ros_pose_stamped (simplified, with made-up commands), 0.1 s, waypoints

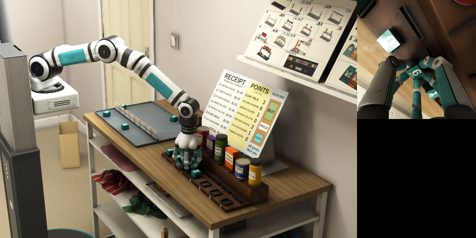R 465 -553 39, 0 3 -100, -3 -100 -3, 31, tips 0 -26 147, 23 -8 146, 12 19 146, -12 19 146, -23 -7 146. Base. Camera -545 -2239 1003, 46 81 -36, 87 -50 0
pose: {position: {x: 0.4646, y: -0.5529, z: 0.0388}, orientation: {x: -1.000, y: 0.016, z: 0.002, w: 0.013}}
gripper: {position: 0.0313}
thumb: {thumb_x: 0.0000, thumb_y: -0.0258, thumb_z: 0.1472}
index: {index_x: 0.0226, index_y: -0.0078, index_z: 0.1462}
middle: {middle_x: 0.0120, middle_y: 0.0193, middle_z: 0.1457}
ring: {ring_x: -0.0122, ring_y: 0.0188, ring_z: 0.1461}
little: {little_x: -0.0225, little_y: -0.0070, little_z: 0.1463}
base: {forward: 0.0000, left: 0.0000, turn_left: 0.000}

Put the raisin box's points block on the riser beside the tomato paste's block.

pose: {position: {x: 0.4653, y: -0.5526, z: 0.0485}, orientation: {x: -1.000, y: 0.016, z: 0.002, w: 0.013}}
gripper: {position: 0.0416}
thumb: {thumb_x: 0.0000, thumb_y: -0.0314, thumb_z: 0.1467}
index: {index_x: 0.0281, index_y: -0.0098, index_z: 0.1463}
middle: {middle_x: 0.0165, middle_y: 0.0239, middle_z: 0.1457}
ring: {ring_x: -0.0167, ring_y: 0.0238, ring_z: 0.1461}
little: {little_x: -0.0280, little_y: -0.0090, little_z: 0.1464}
base: {forward: -0.0002, left: 0.0006, turn_left: 0.001}
